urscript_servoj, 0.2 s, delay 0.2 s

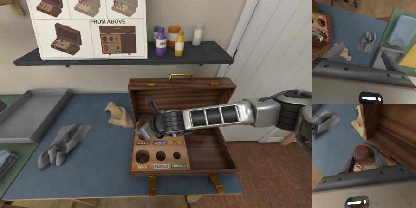R joints 71 25 -102 111 -148 49 57, 420 58 124, 43 51 -74, 76 -65 -1, 52. L joints 168 87 -136 120 109 -115 37, 292 385 382, 0 0 -100, -3 100 0, 110. Torso joints 484. Base. Head 0 45. Camera 121 0 560, 71 0 -71, 0 -100 0
servoj([1.2458, 0.4337, -1.7773, 1.9315, -2.5808, 0.8583, 0.9880]) # right
rq_move(134) # right
servoj([2.9264, 1.5260, -2.3809, 2.0867, 1.9056, -2.0114, 0.6402]) # left
rq_move(0) # left
set_torso([0.484])
set_base([0.000, 0.000, 0.0000])
set_head([0.0007, 0.7870])

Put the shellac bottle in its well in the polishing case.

servoj([1.2348, 0.4308, -1.7889, 1.9220, -2.6034, 0.8515, 0.9848]) # right
rq_move(144) # right
servoj([2.9268, 1.5268, -2.3806, 2.0873, 1.9053, -2.0120, 0.6404]) # left
set_head([0.0013, 0.7851])
